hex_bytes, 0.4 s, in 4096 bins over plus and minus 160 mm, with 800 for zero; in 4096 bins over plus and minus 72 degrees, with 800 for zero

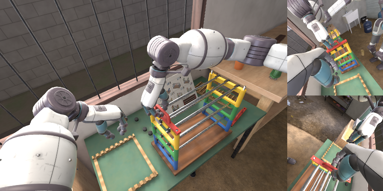R 14 475 422, 28 94 19, -80 34 -49, 8, tips 21 43 153, 33 72 154, 9 72 154. L -173 485 333, 0 100 0, -81 0 -59, 18, tips 21 -39 154, 33 -77 155, 9 -77 155. Base. Camera 918, -9 67 74, 99 13 0

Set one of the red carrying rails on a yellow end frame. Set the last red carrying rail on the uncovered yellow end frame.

7FF829873800800800FFF800800800800800800800800800800800800800800800D89800800800800800800800800800800800800
